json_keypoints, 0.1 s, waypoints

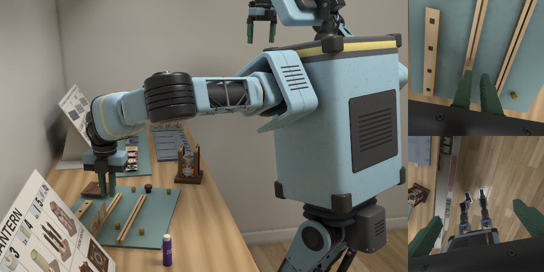R 417 -113 491, 0 0 -100, 0 -100 0, 110. L 271 618 98, 1 0 -100, -67 -74 -1, 14. Base. Camera -634 963 578, 76 -57 -31, -60 -80 1
{"right": {"points": [416.8, -113.3, 610.6, 417.2, -48.2, 490.6, 417.1, -178.2, 490.5]}, "left": {"points": [270.0, 618.2, 217.5, 259.8, 605.3, 97.5, 282.8, 630.6, 97.7]}, "base": [0.0, 0.0, 0.000]}

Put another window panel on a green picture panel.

{"right": {"points": [414.8, -113.0, 611.5, 417.2, -48.1, 491.4, 416.9, -178.1, 491.6]}, "left": {"points": [264.9, 639.2, 204.6, 254.8, 626.7, 84.4, 277.8, 652.1, 84.7]}, "base": [-0.4, 0.1, 0.001]}
